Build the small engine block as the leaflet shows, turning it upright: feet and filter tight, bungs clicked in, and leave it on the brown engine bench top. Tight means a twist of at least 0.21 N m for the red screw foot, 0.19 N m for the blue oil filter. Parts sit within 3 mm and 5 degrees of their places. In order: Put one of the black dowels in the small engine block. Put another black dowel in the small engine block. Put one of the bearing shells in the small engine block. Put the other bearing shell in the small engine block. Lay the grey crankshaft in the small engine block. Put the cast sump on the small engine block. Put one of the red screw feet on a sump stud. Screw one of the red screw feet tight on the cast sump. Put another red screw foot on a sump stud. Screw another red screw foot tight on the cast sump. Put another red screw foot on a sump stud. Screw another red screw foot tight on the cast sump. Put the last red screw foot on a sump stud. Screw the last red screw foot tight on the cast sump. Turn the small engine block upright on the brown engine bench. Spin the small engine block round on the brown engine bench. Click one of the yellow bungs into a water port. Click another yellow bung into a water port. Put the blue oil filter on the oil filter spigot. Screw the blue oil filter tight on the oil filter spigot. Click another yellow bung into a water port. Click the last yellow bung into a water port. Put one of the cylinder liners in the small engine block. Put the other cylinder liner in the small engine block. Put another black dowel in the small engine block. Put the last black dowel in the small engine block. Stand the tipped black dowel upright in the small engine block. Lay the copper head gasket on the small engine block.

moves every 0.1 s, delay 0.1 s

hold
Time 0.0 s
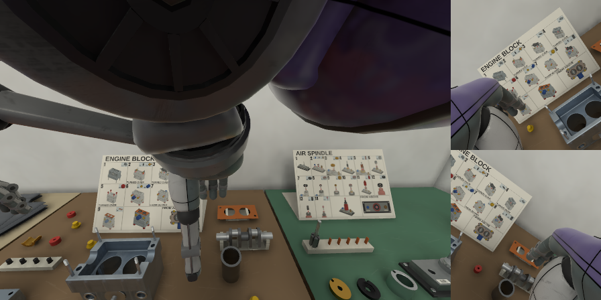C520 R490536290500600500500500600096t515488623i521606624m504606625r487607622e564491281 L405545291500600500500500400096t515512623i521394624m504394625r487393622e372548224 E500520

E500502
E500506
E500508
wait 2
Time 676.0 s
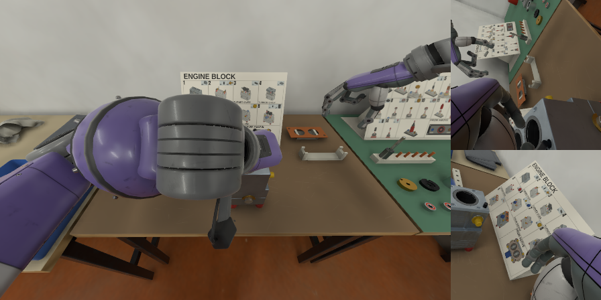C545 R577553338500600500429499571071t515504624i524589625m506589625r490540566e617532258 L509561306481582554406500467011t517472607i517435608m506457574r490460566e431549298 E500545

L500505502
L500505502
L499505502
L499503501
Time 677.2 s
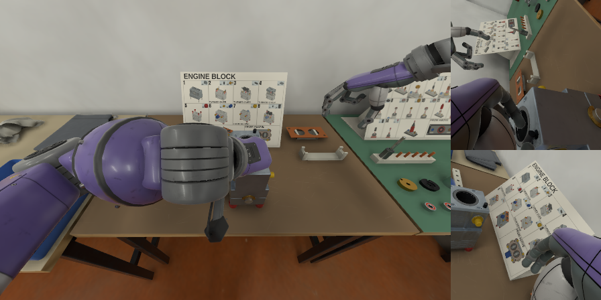C545 R577553338500600500429499571071t515504624i524589625m506589625r490540566e617532258 L507568310483582555406503466011t517472607i517435608m506457574r490460566e425553295 E500545

L500504501
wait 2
Lt501496500i500505500
L500501501
hold
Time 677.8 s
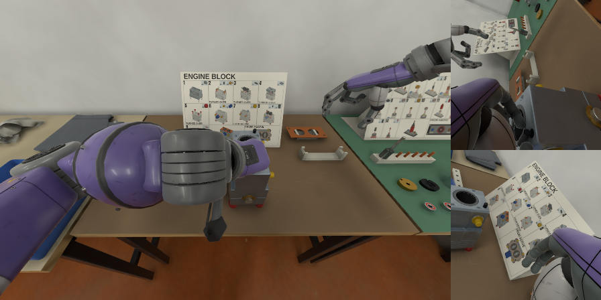C545 R577553338500600500429499571071t515504624i524589625m506589625r490540566e617532258 L507570310483582555406504466010t516471606i517435607m506457574r490460566e424554294 E500545

Lt501498501i501505501
L499501500t501498501
Li501505500
Lt500498500i500505500
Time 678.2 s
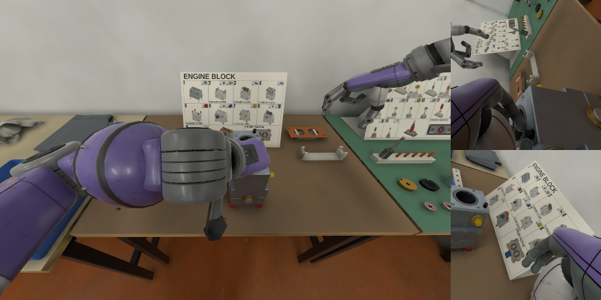C545 R577553338500600500429499571071t515504624i524589625m506589625r490540566e617532258 L507569310484582555406504466003t517467606i518440608m506457574r490460566e424554294 E500545

Lt500497500i500505500
L500500500t500499500i500505500
L500498500t500500499i500501499r500500499
L499496500t501498498i501503498m500500497r500500497
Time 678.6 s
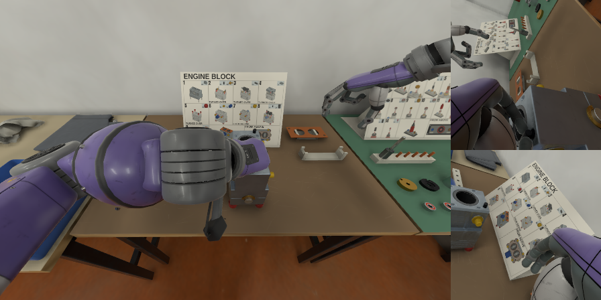C545 R577553338500600500429499571071t515504624i524589625m506589625r490540566e617532258 L507569310483582555406504466000t517465607i518444609m506457574r490460566e424554294 E500545

L499494500
L500496500m500500497r500500497
Lm500500497r500500497
Lm500500497
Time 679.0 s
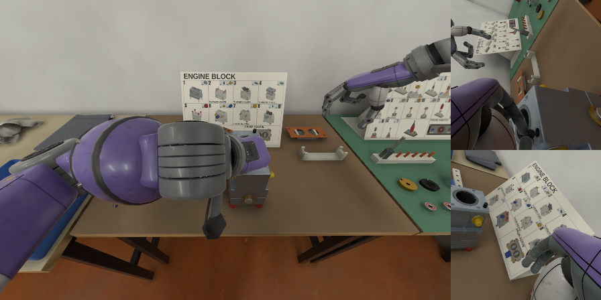C545 R577553338500600500429499571071t515504624i524589625m506589625r490540566e617532258 L507568310483582555406504466000t518465606i519445607m506457571r490460563e424553294 E500545

Lr500499498
hold
L500499500499499499500
L500497500497498497500
L500496500494496494500
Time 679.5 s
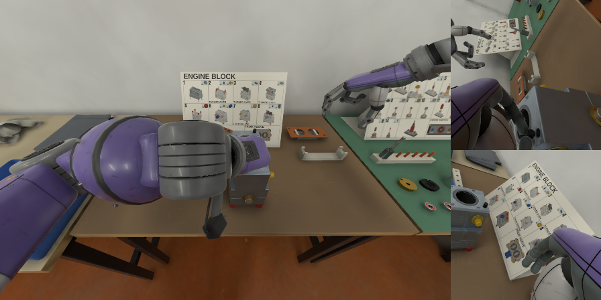C545 R577553338500600500429499571071t515504624i524589625m506589625r490540566e617532258 L507567310483582554406504465000t518465606i519445607m506457568r490459561e424553294 E500545

L499496501492495492500
L499496501491494491500
L499497501490494490500
L499498501490494489500
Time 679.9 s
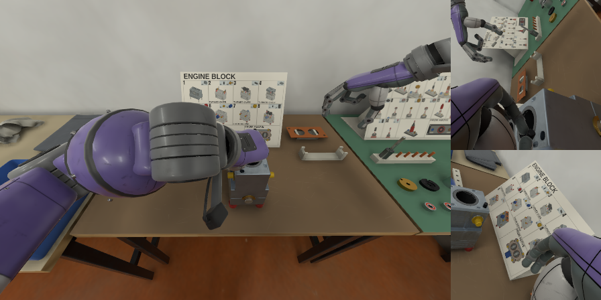C545 R577553338500600500429499571071t515504624i524589625m506589625r490540566e617532258 L507566310490590542410511457000t518465606i519445607m506457568r490459561e423556293 E500545

L498498501490494490500
L499499500490494490500t500498500i500502499
L499499500490494490500
L499500500489494490500i500501500
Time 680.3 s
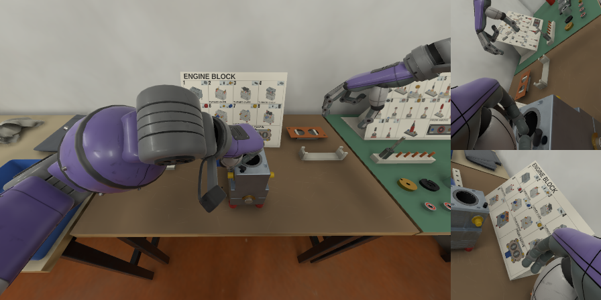C545 R577553338500600500429499571071t515504624i524589625m506589625r490540566e617532258 L507565310500596529416516449000t518463605i519447607m506457568r490459561e421558291 E500545

L499500501489494489500t500499501i500501501m500500506r500501506
L499500501490494489500t500496501i500502501
L499500500490494490500
L499501500490493490500t500496500r500500501
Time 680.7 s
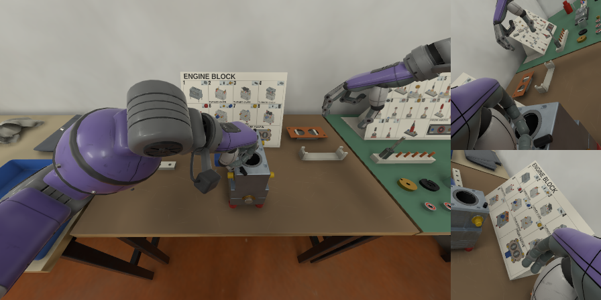C545 R577553338500600500429499571071t515504624i524589625m506589625r490540566e617532258 L507565309515598513425520437000t518461606i519448608m506457573r490460566e417564286 E500545

L499501500490494490500t500499499i500502499
L499501500493496493500t500498498i501503498m500500498r500500497
L500500500m500500497
Lm500500497r500500497
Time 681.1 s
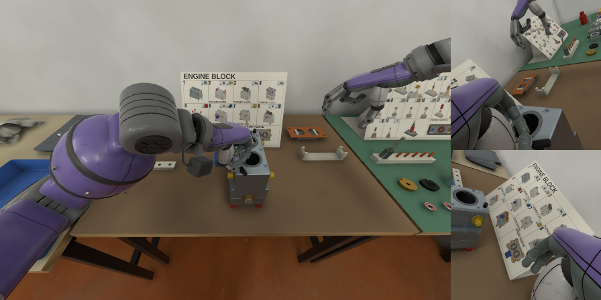C545 R577553338500600500429499571071t515504624i524589625m506589625r490540566e617532258 L507566309526596503432520430000t518460606i519448608m506457573r490460565e416567284 E500545

Lm500500498r500500498
L500500500500502501500t500501500i499498500m500500499r500500499
L501498499500505503500t500506500i499492500m500500502r500500502
L502497499501509505500t500510502i498489500m500500504r500500504
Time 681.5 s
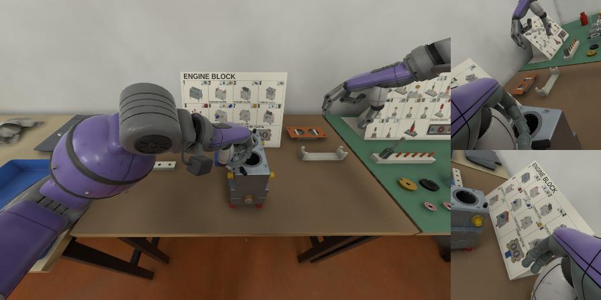C545 R577553338500600500429500571071t515504624i524589625m506589625r490540566e617532258 L507565309525597502430520431000t518461606i519447608m506457570r490460562e416566284 E500545

L502497499502512508500i499490500m500500502
L502499499502514509500t500505500m500500502
L503501498501515509500
L503503498501514509500
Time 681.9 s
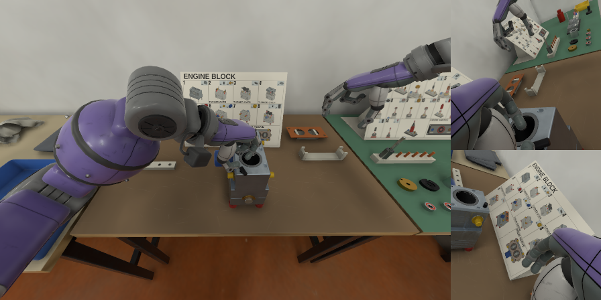C545 R577553338500600500429500571071t515504624i524589625m506589625r490540566e617532258 L508565308514599501417512445008t517469607i518436607m506457574r490460566e419561289 E500545

L503504498501512508500
L502503499501509505500
L501502499501506503500
hold
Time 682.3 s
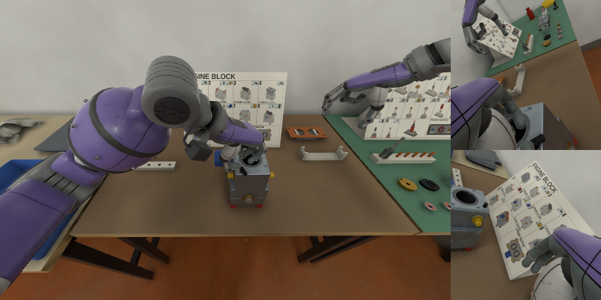C545 R577553338500600500429500571071t515504624i524589625m506589625r490540566e617532258 L509566308505600501409505459008t518469606i518436607m506457574r490460566e421559291 E500545

hold
L500501501
L499504501500500501500
L498507500
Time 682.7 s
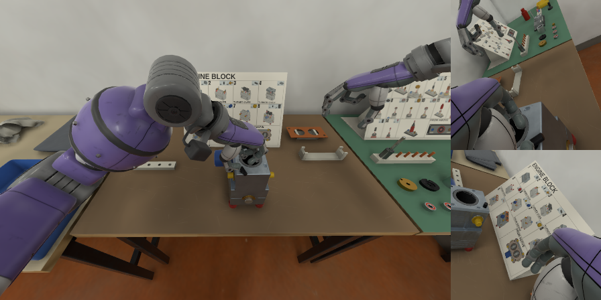C545 R577553338500600500429499571071t515504624i524589625m506589625r490540566e617532258 L509567308503600501408504461008t518469606i518436607m506457574r490460566e421559291 E500545

L498508500
L499507500
L500506500
L500505500
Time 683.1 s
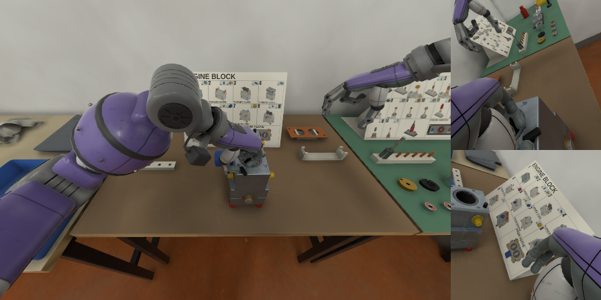C545 R577553338500600500429499571071t515504624i524589625m506589625r490540566e617532258 L508569308503600501408503461008t518469606i518436607m506457574r490460566e421560290 E500545

L500503500
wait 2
L500502500
L500503500
hold
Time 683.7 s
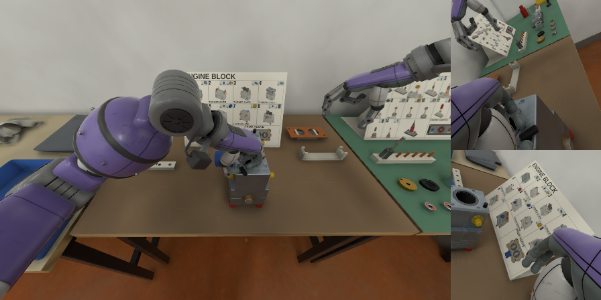C545 R577553338500600500429499571071t515504624i524589625m506589625r490540566e617532258 L508571308503600502408503461008t517469606i518436607m506457574r490460566e420561289 E500545

hold
Lt500496501i500504501
hold
Li500504501
Lt500498500i500505500
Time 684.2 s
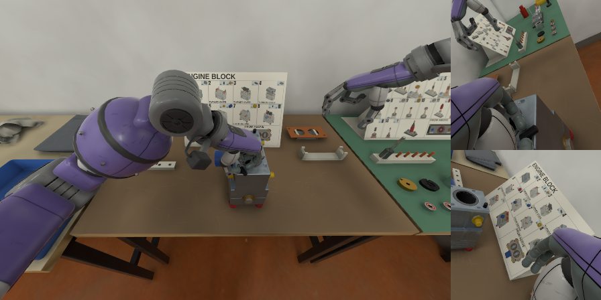C545 R577553338500600500429499571071t515504624i524589625m506589625r490540566e617532258 L508571308503600502408503461003t517466606i518439608m507457574r490460566e420561289 E500545

Li500505500
Lt500499500
Lt500502500i500500501
Lt500499499i500501499m500500498r500500499
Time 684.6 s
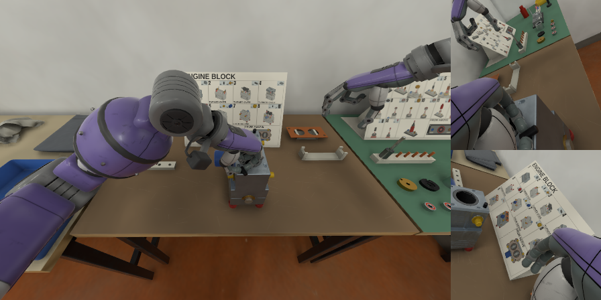C545 R577553338500600500429499571071t515504624i524589625m506589625r490540566e617532258 L508571308503600502408503461000t517465606i519443608m507457574r490460566e420561289 E500545

Lt500498499i500502499m500500497r500500497
Lt501497499i501503499m500500497
Lm500500497r500500497
Lm500500497r500500497
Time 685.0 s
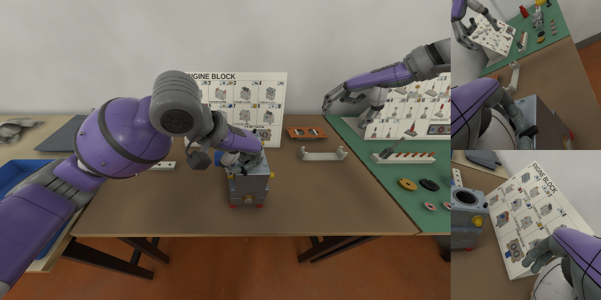C545 R577553338500600500429499571071t515504624i524589625m506589625r490540566e617532258 L508571308503600502408503461000t518465605i519444607m507457571r490460564e420561289 E500545

Lt500497499m500500497
Li500503499m500500497r500500497
L500501499
L500498500m500500497r500499497
L499496500
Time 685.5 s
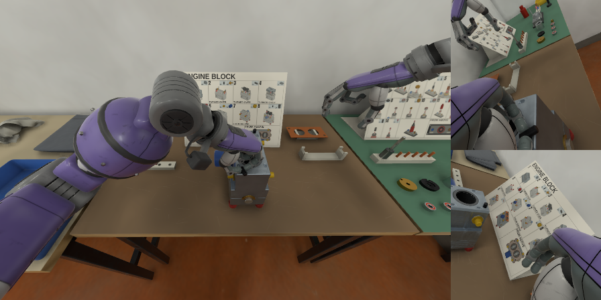C545 R577553338500600500429499571071t515504624i524589625m506589625r490540566e617532258 L508571308503600502408503461000t517464605i519444607m507457567r490460560e420561289 E500545

L500493500
L500494500t501497499m500499499r500499499
hold
hold
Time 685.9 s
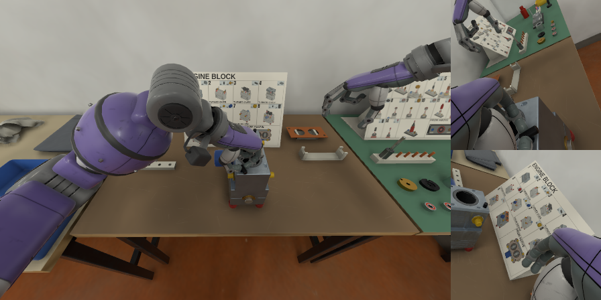C545 R577553338500600500429499571071t515504624i524589625m506589625r490540566e617532258 L508569308503600502408503461000t517464605i519444607m507457565r490458558e421560290 E500545

hold
L500499501502501499500
L500497501504503498500
L500495502508506496500
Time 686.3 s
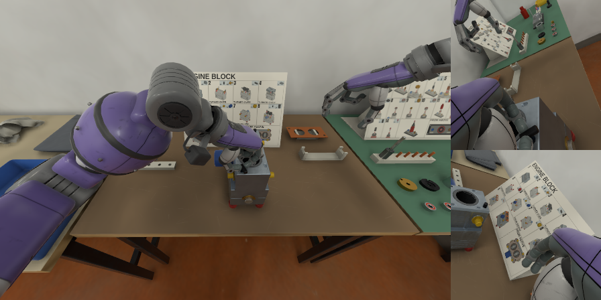C545 R577553338500600500429499571071t515504624i524589625m506589625r490540566e617532258 L508568308503600503408504461000t518464606i519444607m507456565r490458557e420560290 E500545

L501494503511508495500
L501494502513509494500
L500496500513510493500
L500498500514511493500
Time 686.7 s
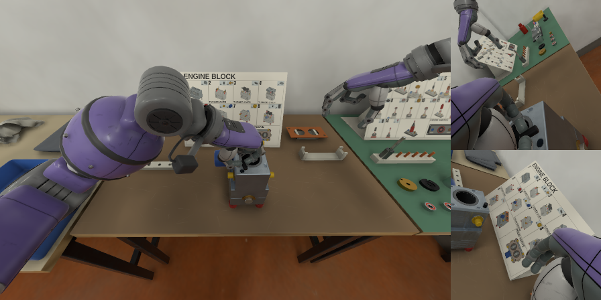C545 R577553338500600500429499571071t515504624i524589625m506589625r490540566e617532258 L509566309511598516405515473000t518464605i519444607m507456565r490458557e417561288 E500545

L500499500514510493500
L500499500513510493500
L500499499513510493500
L500500499513510493500
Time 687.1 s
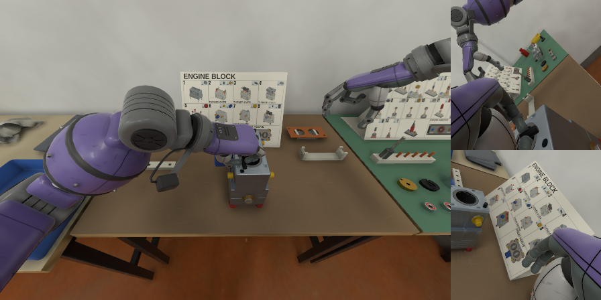C545 R577553338500600500429499571071t515504624i524589625m506589625r490540566e617532258 L509565310526590535405530495000t518464606i519444607m507456565r490458557e410566280 E500545

L500500499514511493500
L500500499514511493500
L500500499514510493500
L500501499513510493500
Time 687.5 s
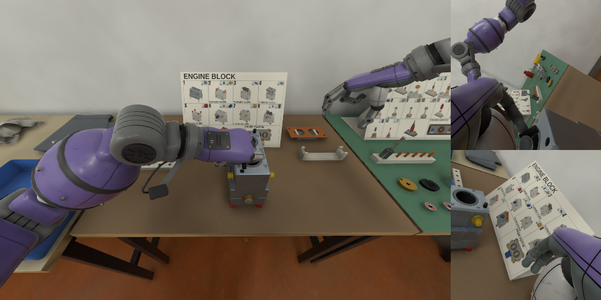C545 R577553338500600500429499571071t515504624i524589625m506589625r490540566e617532258 L510564310540580545408538514000t518464606i519444607m507456565r490458557e406568275 E500545

L500501499513511494500
L500501499514511494500
L500500499514510493500
L499501499513510493500
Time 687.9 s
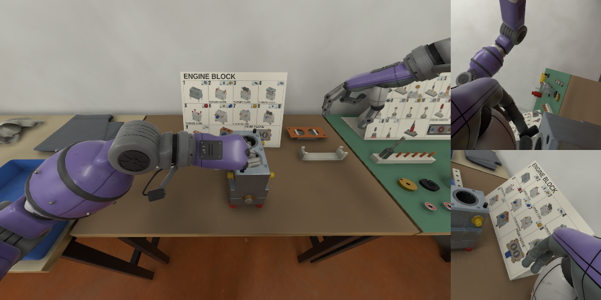C545 R577553338500600500429499571071t515504624i524589625m506589625r490540566e617532258 L510564310554565553416541536000t518464605i519444607m507456565r490458557e401569270 E500545

L499501499514511493500
L499501499514511493500
L499501499514510493500
L500501499514510494500
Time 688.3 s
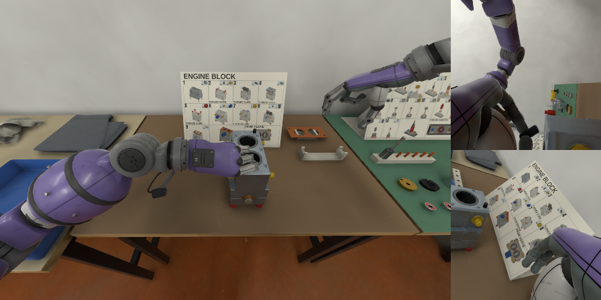C545 R577553338500600500429499571071t515504624i524589625m506589625r490540566e617532258 L511563309569548555427540556000t518464605i519444607m507456565r490458557e399571265 E500545

L500501499515510494500
L500501499515511493500
L500501500514511493500
L500501500514510493500
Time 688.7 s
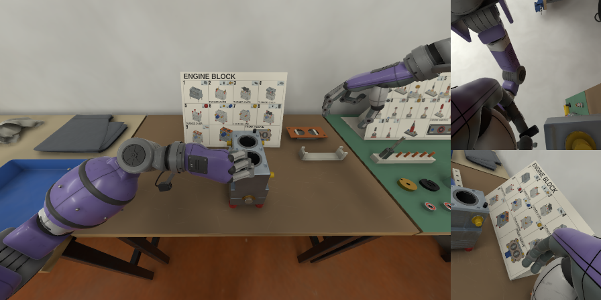C545 R577553338500600500429499571071t515504624i524589625m506589625r490540566e617532258 L511563308582527550443532576000t518464605i519444607m507456565r490458557e405580261 E500545

L499501499514510493500
L499501498514510493500
L499501498514510494500e511506503
L500502499513510494500
